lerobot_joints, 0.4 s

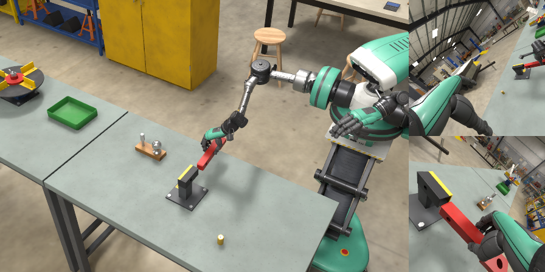R joints 15 89 -19 105 48 -80 94, 440 -551 121, 5 -1 -100, 32 -95 3, 25, tips 18 27 124, 21 69 126, 4 65 126, -13 61 121, -28 62 110. L joints 100 37 -52 118 -107 79 -141, 420 -15 466, 35 -23 -91, -67 62 -41, 96, tips 15 12 123, 21 -106 124, 4 -106 125, -13 -107 122, -28 -104 102. Torso joints 305. Base. Camera 1690 140 1482, -65 -38 -66, -52 85 2
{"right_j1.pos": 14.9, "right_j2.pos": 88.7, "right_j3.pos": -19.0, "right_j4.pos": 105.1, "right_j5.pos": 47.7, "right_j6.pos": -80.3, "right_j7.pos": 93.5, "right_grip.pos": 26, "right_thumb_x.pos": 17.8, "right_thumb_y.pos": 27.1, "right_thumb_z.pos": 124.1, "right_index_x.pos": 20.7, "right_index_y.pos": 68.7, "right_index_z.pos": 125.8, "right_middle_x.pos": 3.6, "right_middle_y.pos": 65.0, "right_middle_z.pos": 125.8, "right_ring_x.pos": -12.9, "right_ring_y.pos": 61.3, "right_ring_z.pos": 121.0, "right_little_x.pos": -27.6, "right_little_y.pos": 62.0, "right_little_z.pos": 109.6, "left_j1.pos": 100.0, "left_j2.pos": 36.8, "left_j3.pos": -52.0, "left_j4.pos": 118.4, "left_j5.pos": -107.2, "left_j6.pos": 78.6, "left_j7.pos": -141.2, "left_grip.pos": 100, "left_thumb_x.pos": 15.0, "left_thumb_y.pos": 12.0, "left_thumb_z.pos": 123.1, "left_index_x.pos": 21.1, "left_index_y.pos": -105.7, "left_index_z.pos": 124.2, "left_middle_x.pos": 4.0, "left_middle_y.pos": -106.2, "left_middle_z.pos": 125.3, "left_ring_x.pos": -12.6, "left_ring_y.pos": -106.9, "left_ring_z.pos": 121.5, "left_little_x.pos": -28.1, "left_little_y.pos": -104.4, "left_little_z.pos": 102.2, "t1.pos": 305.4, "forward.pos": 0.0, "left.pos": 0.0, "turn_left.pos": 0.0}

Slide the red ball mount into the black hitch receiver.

{"right_j1.pos": 17.6, "right_j2.pos": 83.7, "right_j3.pos": -18.0, "right_j4.pos": 103.3, "right_j5.pos": 44.5, "right_j6.pos": -86.5, "right_j7.pos": 94.0, "right_grip.pos": 10, "right_thumb_x.pos": 23.8, "right_thumb_y.pos": 81.3, "right_thumb_z.pos": 88.0, "right_index_x.pos": 19.6, "right_index_y.pos": 33.6, "right_index_z.pos": 110.2, "right_middle_x.pos": 4.7, "right_middle_y.pos": 46.6, "right_middle_z.pos": 117.4, "right_ring_x.pos": -11.3, "right_ring_y.pos": 54.2, "right_ring_z.pos": 118.8, "right_little_x.pos": -27.5, "right_little_y.pos": 62.0, "right_little_z.pos": 109.6, "left_j1.pos": 99.9, "left_j2.pos": 37.4, "left_j3.pos": -51.7, "left_j4.pos": 119.0, "left_j5.pos": -107.0, "left_j6.pos": 78.6, "left_j7.pos": -141.1, "left_grip.pos": 100, "left_thumb_x.pos": 15.0, "left_thumb_y.pos": 12.0, "left_thumb_z.pos": 123.1, "left_index_x.pos": 21.1, "left_index_y.pos": -105.6, "left_index_z.pos": 124.2, "left_middle_x.pos": 4.0, "left_middle_y.pos": -106.2, "left_middle_z.pos": 125.3, "left_ring_x.pos": -12.6, "left_ring_y.pos": -106.9, "left_ring_z.pos": 121.5, "left_little_x.pos": -28.1, "left_little_y.pos": -104.4, "left_little_z.pos": 102.2, "t1.pos": 305.8, "forward.pos": 0.1, "left.pos": 0.1, "turn_left.pos": 0.0}
